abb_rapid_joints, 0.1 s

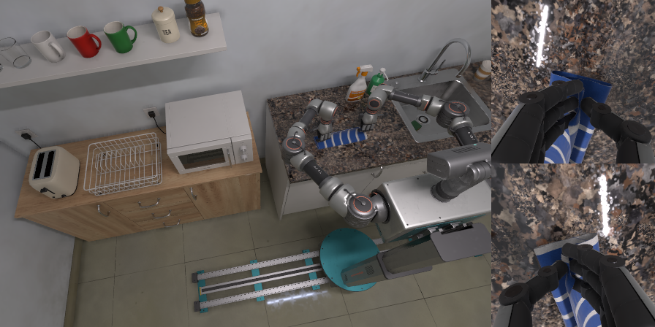R joints 83 19 -93 66 -90 86 53, 607 -93 966, -10 0 -100, -99 12 9, 0, tips 0 -16 144, 23 -3 145, 0 2 148, -23 -2 145. L joints 82 29 -92 73 -91 86 53, 600 165 966, -9 -1 -100, 98 16 -9, 1, tips 0 18 143, 23 2 145, 0 -1 146, -23 1 145. Torso joints 768. Base. Camera -165 688 2270, 47 -4 -88, -19 -98 -5
T_ROB_R: MoveAbsJ [83.2,19.2,-93.4,65.6,-89.6,85.9,53.2], vmax, fine, tool0;
T_ROB_R: g_MoveTo 0.0;
T_ROB_R: Set_thumb [0.0,-15.8,144.2];
T_ROB_R: Set_index [23.0,-3.2,145.3];
T_ROB_R: Set_middle [0.0,1.8,147.5];
T_ROB_R: Set_ring [-23.0,-2.1,145.3];
T_ROB_L: MoveAbsJ [82.4,29.5,-91.9,72.7,-90.8,86.1,52.5], vmax, fine, tool0;
T_ROB_L: g_MoveTo 1.0;
T_ROB_L: Set_thumb [0.0,18.1,143.3];
T_ROB_L: Set_index [23.0,1.9,144.9];
T_ROB_L: Set_middle [0.0,-0.5,145.8];
T_ROB_L: Set_ring [-23.0,1.5,145.1];
Set_torso [767.5];
Set_base [0.0,0.0,0.0];

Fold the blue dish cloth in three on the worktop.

T_ROB_R: MoveAbsJ [81.9,17.2,-93.8,60.3,-89.8,85.4,55.9], vmax, fine, tool0;
T_ROB_R: Set_thumb [0.0,-11.7,143.2];
T_ROB_R: Set_index [23.0,-2.8,145.1];
T_ROB_R: Set_middle [0.0,-3.6,145.1];
T_ROB_R: Set_ring [-23.0,-2.0,145.0];
T_ROB_L: MoveAbsJ [81.1,27.5,-92.2,67.7,-91.0,85.6,56.1], vmax, fine, tool0;
T_ROB_L: g_MoveTo 0.0;
T_ROB_L: Set_thumb [0.0,15.8,142.5];
T_ROB_L: Set_index [23.0,1.7,145.1];
T_ROB_L: Set_middle [0.0,1.4,145.0];
T_ROB_L: Set_ring [-23.0,1.7,145.0];
Set_base [0.0,0.2,0.0];
